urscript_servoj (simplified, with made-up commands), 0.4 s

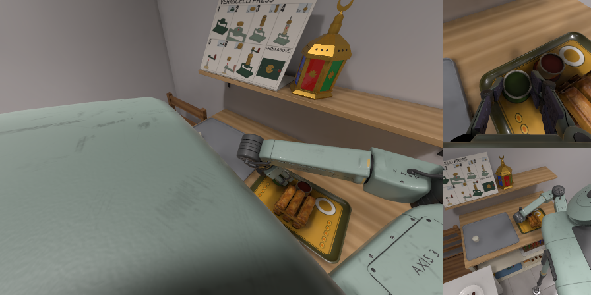R joints 12 108 -93 132 -109 105 132, 592 250 44, 64 -16 -75, -24 -97 0, 51. Torso joints 620. Base. Head 58 42. Camera 200 71 516, 39 63 -67, 85 -53 0
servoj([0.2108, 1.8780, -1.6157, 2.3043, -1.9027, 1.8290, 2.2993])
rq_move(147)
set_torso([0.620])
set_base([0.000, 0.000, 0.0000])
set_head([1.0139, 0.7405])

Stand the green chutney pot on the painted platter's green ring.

servoj([0.2070, 1.8725, -1.6273, 2.3040, -1.9124, 1.8265, 2.3048])
rq_move(115)
set_base([0.000, 0.000, -0.0001])
